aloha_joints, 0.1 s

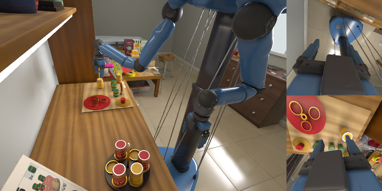R joints 43 20 94 1 -109 -57, 436 -543 174, 7 -5 -100, 25 -97 7, 71. L joints 0 -46 143 0 -97 0, 166 216 131, 0 0 -100, 0 -100 0, 94. Torso joints 807. Base. Camera 629 516 645, -42 -74 -53, -89 45 8
[0.006, -0.801, 2.494, 0.001, -1.692, -0.003, 1.00, 0.746, 0.347, 1.640, 0.009, -1.897, -0.994, 0.76, 0.807, 0.000, 0.000, 0.000]

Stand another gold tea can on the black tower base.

[0.006, -0.801, 2.494, 0.000, -1.693, -0.004, 1.00, 0.818, 0.423, 1.466, 0.001, -1.826, -1.070, 0.76, 0.807, 0.000, 0.000, 0.000]
